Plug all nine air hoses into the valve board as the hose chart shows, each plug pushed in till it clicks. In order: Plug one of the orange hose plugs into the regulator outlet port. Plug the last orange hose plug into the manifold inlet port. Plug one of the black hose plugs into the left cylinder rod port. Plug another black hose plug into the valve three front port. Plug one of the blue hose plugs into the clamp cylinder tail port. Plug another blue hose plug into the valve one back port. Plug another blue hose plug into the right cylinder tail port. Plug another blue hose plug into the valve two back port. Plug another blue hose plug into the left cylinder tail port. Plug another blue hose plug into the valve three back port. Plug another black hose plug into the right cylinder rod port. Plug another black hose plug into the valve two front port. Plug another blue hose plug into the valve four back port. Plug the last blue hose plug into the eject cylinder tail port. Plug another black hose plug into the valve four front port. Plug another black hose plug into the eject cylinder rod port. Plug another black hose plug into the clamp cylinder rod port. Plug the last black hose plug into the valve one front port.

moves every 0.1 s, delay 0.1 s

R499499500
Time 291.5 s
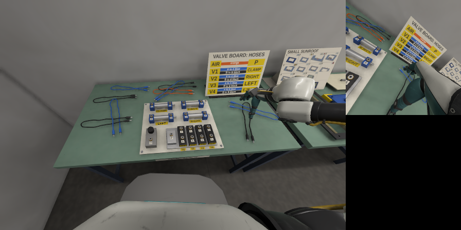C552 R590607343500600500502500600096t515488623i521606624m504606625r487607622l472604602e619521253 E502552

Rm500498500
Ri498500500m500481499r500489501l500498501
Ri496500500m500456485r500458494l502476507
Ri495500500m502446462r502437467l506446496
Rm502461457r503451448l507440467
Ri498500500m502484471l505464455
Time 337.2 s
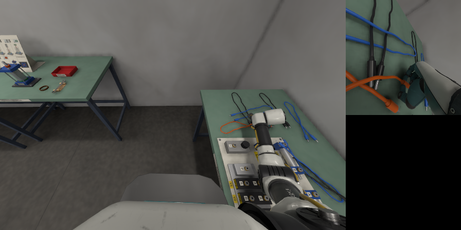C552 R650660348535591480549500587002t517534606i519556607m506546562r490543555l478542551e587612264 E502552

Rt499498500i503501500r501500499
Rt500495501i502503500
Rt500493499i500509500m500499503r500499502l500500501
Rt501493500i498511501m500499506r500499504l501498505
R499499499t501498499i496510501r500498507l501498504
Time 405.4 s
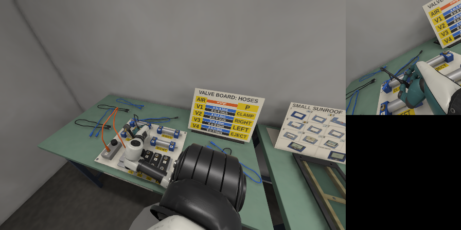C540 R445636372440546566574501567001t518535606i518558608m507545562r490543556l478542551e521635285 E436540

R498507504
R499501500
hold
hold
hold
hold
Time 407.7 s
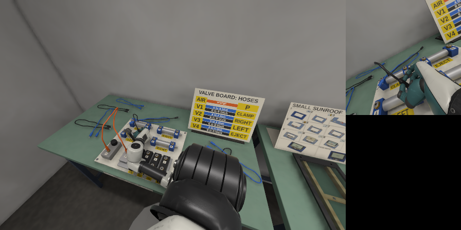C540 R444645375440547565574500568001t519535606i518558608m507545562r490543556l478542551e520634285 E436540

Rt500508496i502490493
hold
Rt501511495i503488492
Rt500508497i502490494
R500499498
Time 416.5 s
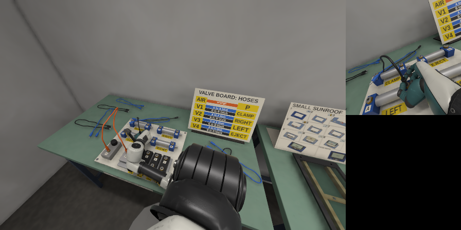C540 R445649373444556561573499568000t520537604i518559609m507545562r490543555l478542551e520635284 E436540

Rt501496501i500504499
R500498498t499493502i499506499m500499503r500499502l500499501
R502496497t498491503i499506499m500499507r500498506l501497503
R505492494t497496502i499503500m500498507r500499504l500499504
R508488490501500501500m500500506r500497504l500499503
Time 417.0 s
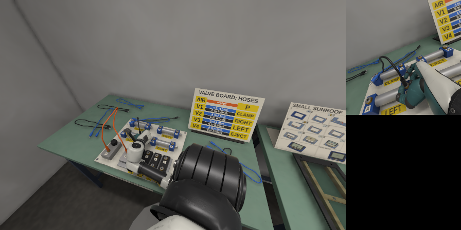C540 R446649372444556561574500568012t519528606i517567608m507544568r490541559l478540553e520635284 E436540

R513488484506500505500i500499500m500500505r500499505l501499505
R517489480510500509500
R517491480510500510500r500501503l501500504
R513493484509500508500r500500502
R507496491l500500501
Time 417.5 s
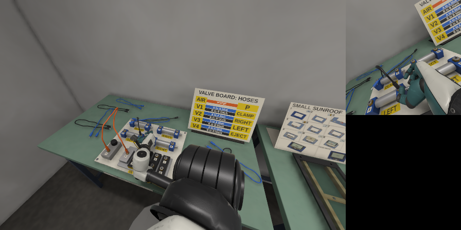C540 R453643364438541567574500568012t518528607i517566608m507543574r490540565l479539559e531634278 E436540

Rm500500501
Rt500499500
hold
hold
hold
R501491498501500501500
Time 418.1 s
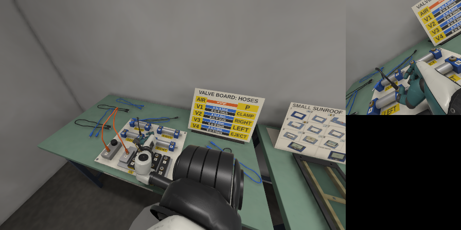C540 R454642363437538568574500568012t517528607i517566608m507543574r490540566l479539560e534634276 E436540

R503483497
R505477496
R506473496
R504471496501500500500
R501473496502500500500
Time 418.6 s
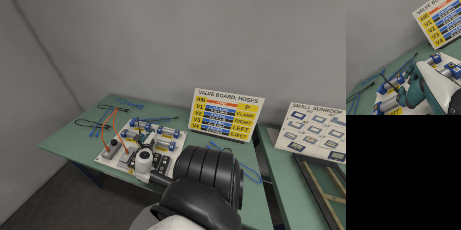C540 R457633362437537568574500568012t517528607i517566608m507543574r490540566l479539560e536633277 E436540

R498478498
R495485499501500501500
R495492500
hold
hold
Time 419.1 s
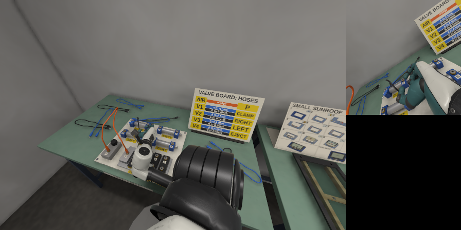C540 R456624361437535569573500568012t517528607i517566608m507543574r490540566l479539560e534634278 E436540

hold
hold
B502501495
B506504486
B511507477
B515510468
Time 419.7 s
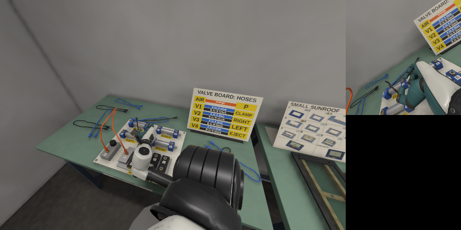C540 R456624361436535569573500568012t517528607i517566608m507543574r490540566l479539560e533634277 E436540

B518512459
B522514450
B526516443
R499499500 B529518437
B532520431
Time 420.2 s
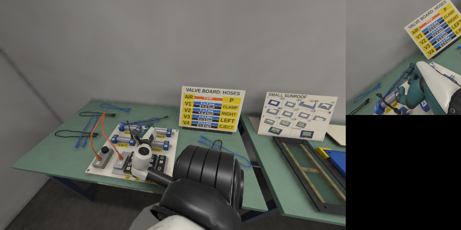C540 R456624361436535569573500568012t517528607i517566608m507543574r490540566l479539560e534634278 E436540

B533520427
B535521422
B536522421
B537522420
B537522421
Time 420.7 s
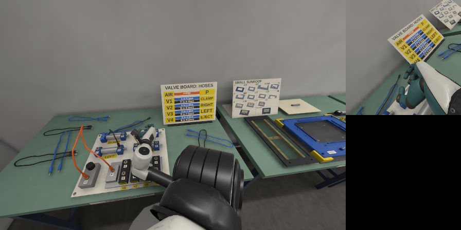C540 R456624361436535569573500568012t517528607i517566608m507543574r490540566l479539560e534634278 E436540

B536521422
B535521424
B533520428
B530518434
B528517439
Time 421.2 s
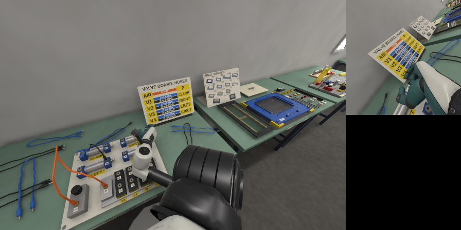C540 R456624361436535569573500568012t517528607i517566608m507543574r490540566l479539560e535634278 E436540

B525515446
B520513455
B516511464
B513508472
B508505481
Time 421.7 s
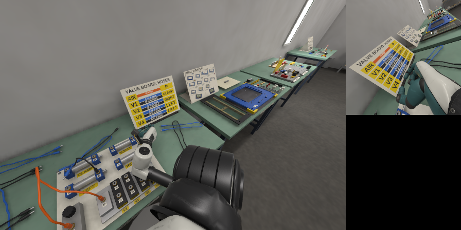C540 R457624361437535569573500568012t517528607i517566608m507543574r490540566l479539560e535634278 E436540

B504503491
hold
hold
R495498501501499495500
R490497503501497490500
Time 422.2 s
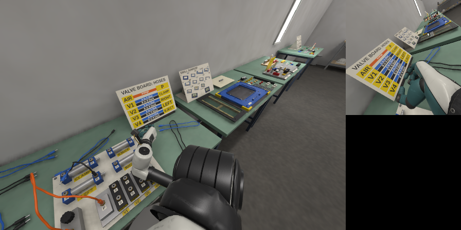C540 R456624361437535569573500568012t517528607i517566608m507543574r490540566l479539560e535634278 E436540

R484497506502495485500
R481497509502494482500
R476496511502492477500
R473496513502490473500
R471496514502489471500
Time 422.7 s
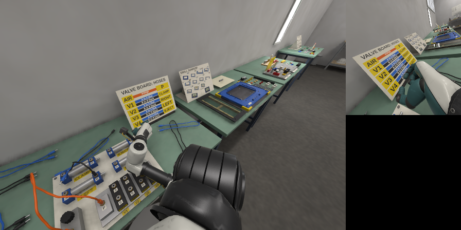C540 R448624365443551564563477574012t517528607i517566608m507543574r490540566l479539560e526635282 E436540

R470496515501488471500
R469496514500486472500
R469497514499485472500
R470498514499485472500
R470499514499484472500
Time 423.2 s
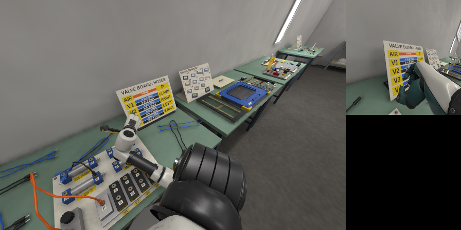C540 R433624373462576554524452584012t517528607i517566608m507543574r490540566l479539560e509633290 E436540

R471501513498483474500
R472503513497481475500
R472505512497480475500
R473506512497479476500
R473507511496478478500
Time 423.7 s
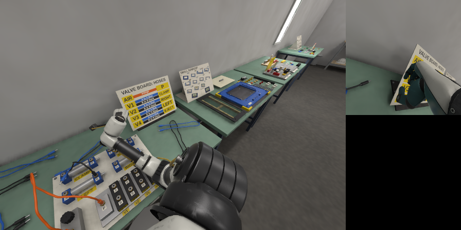C540 R418626380488590542472456586012t517528607i517566608m507543574r490540566l479539560e492627298 E436540

R475508511497477479500
R475508510498475480500
R476509510498474482500
R476510509498473484500
R477513509498473486500
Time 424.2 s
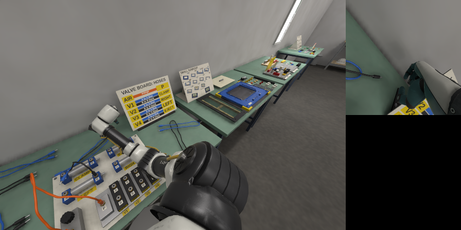C540 R405632386508593536425481564012t517528607i517566608m507543574r490540566l479539560e478616306 E436540

R478517508499473488500
R481521507501474491500
R487526504501481494500
R493529502501489497500
R498527499
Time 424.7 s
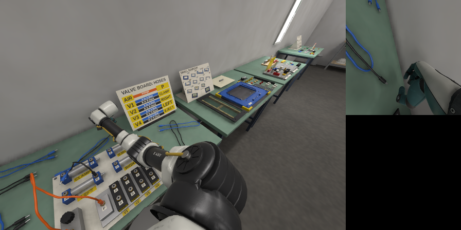C540 R394642391510591539403500524012t517528607i517566608m507543574r490540566l479539560e469605312 E436540

R501520498
R502510497
hold
hold
hold
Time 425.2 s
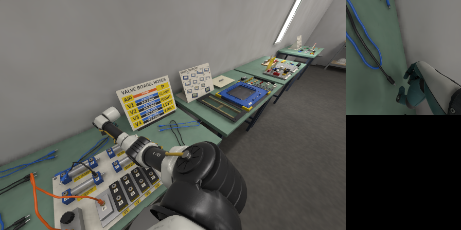C540 R393652391509591540402501520012t517528607i517566608m507543574r490540566l479539560e468605312 E436540

hold
hold
hold
R502498498
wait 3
R497512493496499501500
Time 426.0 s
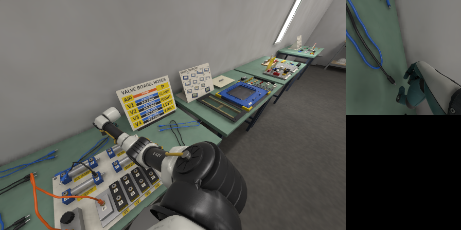C540 R394652391509591540402501521012t517528607i517566608m507543574r490540566l479539560e469606311 E436540

R494525487492499502500
R496523489494499502500
R499514495
R501506499
R501502499
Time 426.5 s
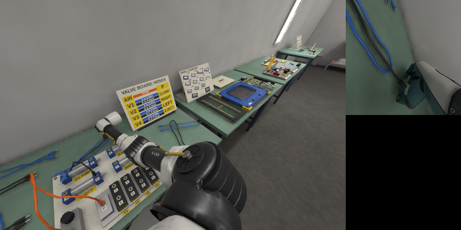C540 R392662387506594533402500519012t517528607i517566608m507543574r490540566l479539560e467604311 E436540

R501500499
hold
hold
R501500498t500505500i501495500
R501503498
Ri501495500
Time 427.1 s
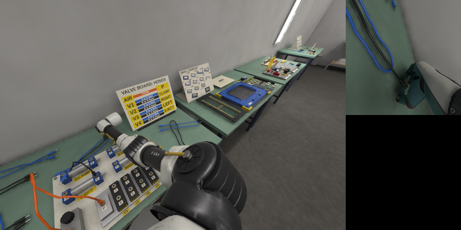C540 R392663387506594533402500519010t517529607i518565608m507543574r490540566l479539560e466604311 E436540

R500499498t500502500i500495500
Ri500495500
Ri500498500
Rt501506496i501493496m500500498r500500499l500500499
Rt502515491i503486491m500500497r500500497l500500497
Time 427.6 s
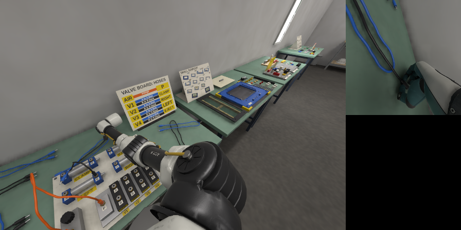C540 R392664387506594533402500519004t517532607i518559608m507543574r490540566l479539560e466603311 E436540

Rt503520487i505481487m500500497l501500497
Rt502515491i503485490m500500497r500500497l501501497
R501497499t501513494i503487493m500500497r500500497l501501497
R502489501t500509496i502490495m500500497r500500497
R502479503500499500500m500500497r500500497l500500498
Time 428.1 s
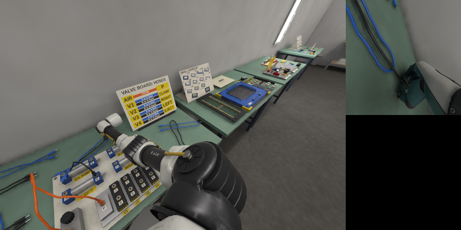C540 R392665387506594533402500519001t519535605i518558607m507543570r490540562l479540555e466603311 E436540

R501471501500500500500m500500497r500500497l500500498
R501467497500502500500
R505463494500508502500m500500497r500501498l500501498
R510460493500514505500
R514460491501520509500t501511494i502488493m500501498
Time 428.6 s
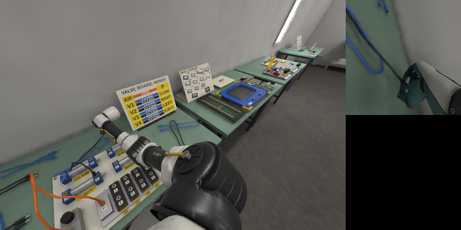C540 R393650387507594533403499524001t518535606i519558608m507543565r491540558l479540552e470607311 E436540

R517462490501523512500t501513493i502486491r499501499l500501499
R519467487501524515500t501515492i502484490m500501499
R521471486501525518500t502517490i502482488m500501499r499502499
R523479484500524520500t503519489i502480486
R524486484499523521500t504520488i504480485
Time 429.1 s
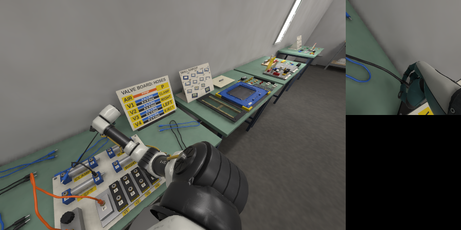C540 R402632382497594533424476560001t517535605i519557608m507545563r490542556l478542551e481619305 E436540

R525492483499521522500
R526495482498520523500
R527498481497519524500
R528499481497518526500
R529500480496516526500
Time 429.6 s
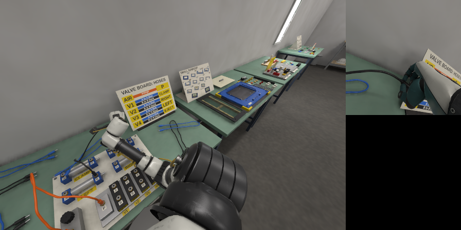C540 R414628374471589536467456583001t517535605i518557608m507545562r490543556l478542551e497629296 E436540

R529500479496515526500
R530502479495514527500
R530502478493513528500
R530502478492511528500
R529502479492510528500
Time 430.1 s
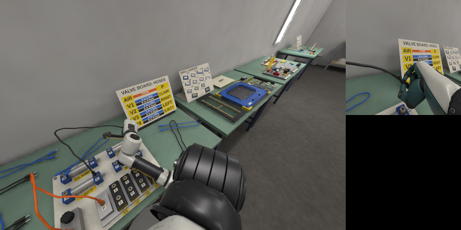C540 R429628363441570540513459590001t517535605i518557608m507545562r490543556l478542551e519635285 E436540

R528503480491509526500
R526503481491508524500
R523502483491507522500t503518490i504481486
R518502485492505518500t502514493i503484489m500500499r500501499
R513501489494504514500t502509496i502488493l500501499
